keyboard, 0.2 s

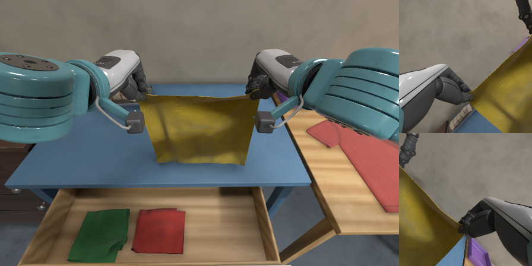R 114 220 334, -9 87 49, -15 -50 85, 0, tips 14 41 125, 23 49 125, 4 48 126. L -121 221 335, 7 86 50, -12 50 -85, 0, tips 14 -39 125, 19 -49 125, 5 -50 125. Base. Head 0 46. Camera 1273, 0 72 70, 100 0 0

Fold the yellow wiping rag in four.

R> d1 f19 w14 L> d1 f19 w14
